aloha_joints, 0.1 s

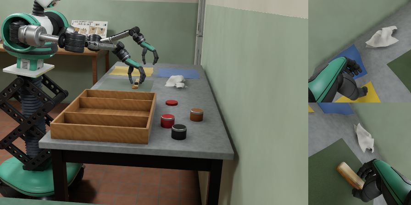R joints 93 12 -98 77 43 -77 66, 615 -6 864, 6 -29 -96, 100 6 5, 38, tips 15 20 125, 21 73 125, 4 73 125, -12 73 121, -28 74 109. L joints 65 36 -39 80 45 -75 27, 668 232 933, 0 -10 -99, -100 0 0, 42, tips 15 -18 124, 21 -75 126, 4 -75 125, -12 -76 122, -28 -77 109. Torso joints 227. Base. Camera 841 -1762 1325, -6 95 -32, 100 8 3
[1.126, 0.632, -0.685, 1.400, 0.787, -1.305, 0.474, 0.44, 0.015, -0.018, 0.124, 0.021, -0.075, 0.126, 0.004, -0.075, 0.125, -0.012, -0.076, 0.122, -0.028, -0.077, 0.109, 1.619, 0.210, -1.715, 1.352, 0.753, -1.351, 1.154, 0.40, 0.015, 0.020, 0.125, 0.021, 0.073, 0.125, 0.004, 0.073, 0.125, -0.012, 0.073, 0.121, -0.028, 0.074, 0.109, 0.227, 0.000, 0.000, 0.000]

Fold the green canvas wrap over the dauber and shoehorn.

[1.126, 0.632, -0.685, 1.400, 0.787, -1.305, 0.474, 0.44, 0.015, -0.018, 0.125, 0.021, -0.075, 0.126, 0.004, -0.074, 0.125, -0.012, -0.075, 0.122, -0.028, -0.078, 0.109, 1.620, 0.210, -1.715, 1.352, 0.753, -1.351, 1.154, 0.40, 0.015, 0.020, 0.125, 0.021, 0.073, 0.125, 0.004, 0.073, 0.125, -0.012, 0.075, 0.121, -0.027, 0.076, 0.109, 0.227, 0.000, 0.000, 0.000]
